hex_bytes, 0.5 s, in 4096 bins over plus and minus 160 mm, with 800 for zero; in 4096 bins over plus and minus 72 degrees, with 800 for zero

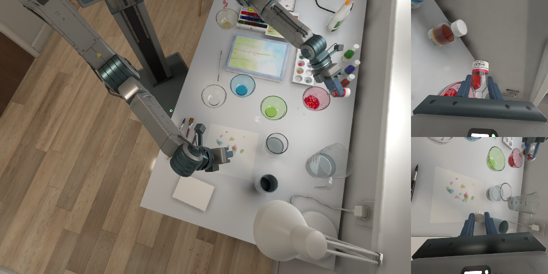R 31 710 137, 54 81 22, 84 -55 -3, 22. L 491 789 407, 58 50 -64, 12 -83 -54, 36. Camera 887, -6 96 27, 100 6 0

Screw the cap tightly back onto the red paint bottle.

800800800800800800DA881582179C7FD7F861DB8E
